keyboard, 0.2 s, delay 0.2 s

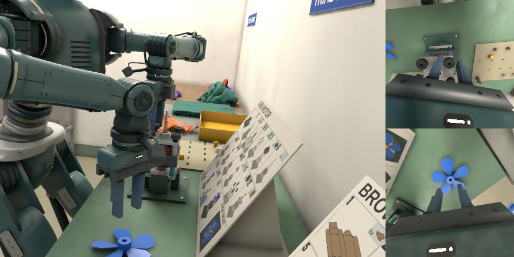R -90 324 579, 1 100 1, -60 1 -80, 36. L -77 247 897, 0 100 0, 35 0 94, 34. Base. Camera 421, 3 27 96, 99 -11 0

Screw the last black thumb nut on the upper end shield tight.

L> q25
